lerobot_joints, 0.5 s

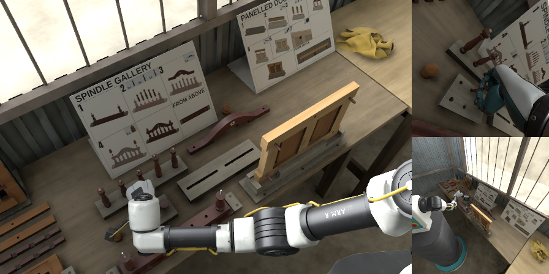R joints 33 8 51 -32 -75 57, 535 -420 47, -22 -13 -97, 50 -87 0, 0, tips 18 35 106, 19 54 108, 7 43 67, -10 41 59, -22 40 54. Torso joints 426. Base. Camera 392 51 1051, -4 -57 -82, -100 8 0
{"j1.pos": 33.5, "j2.pos": 8.5, "j3.pos": 50.7, "j4.pos": -32.1, "j5.pos": -75.1, "j6.pos": 56.9, "grip.pos": 0, "thumb_x.pos": 17.8, "thumb_y.pos": 35.4, "thumb_z.pos": 106.2, "index_x.pos": 18.7, "index_y.pos": 54.3, "index_z.pos": 108.1, "middle_x.pos": 6.6, "middle_y.pos": 43.4, "middle_z.pos": 66.6, "ring_x.pos": -9.7, "ring_y.pos": 40.9, "ring_z.pos": 59.5, "little_x.pos": -21.6, "little_y.pos": 40.1, "little_z.pos": 54.2, "t1.pos": 426.4, "forward.pos": 0.0, "left.pos": 0.0, "turn_left.pos": 0.0}

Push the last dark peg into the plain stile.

{"j1.pos": 23.9, "j2.pos": 7.6, "j3.pos": 70.5, "j4.pos": -47.3, "j5.pos": -82.8, "j6.pos": 56.4, "grip.pos": 0, "thumb_x.pos": 18.2, "thumb_y.pos": 38.8, "thumb_z.pos": 104.7, "index_x.pos": 19.7, "index_y.pos": 50.8, "index_z.pos": 106.0, "middle_x.pos": 6.6, "middle_y.pos": 43.4, "middle_z.pos": 66.5, "ring_x.pos": -9.7, "ring_y.pos": 41.0, "ring_z.pos": 59.2, "little_x.pos": -21.3, "little_y.pos": 40.2, "little_z.pos": 54.3, "t1.pos": 426.4, "forward.pos": 0.1, "left.pos": 0.1, "turn_left.pos": 0.0}
